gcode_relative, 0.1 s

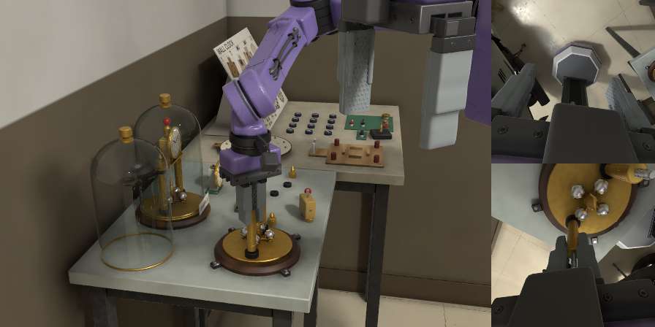R 451 -308 105, 0 0 -100, -100 -7 0, 15. L 532 125 414, 0 0 -100, 0 -100 0, 94. Base. Camera 836 473 551, -40 -84 -37, -90 44 -2

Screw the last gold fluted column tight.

T1 G91 G1 X0.0 Y0.0 Z0.0 A0.0 B0.0 C0.0 S0.3
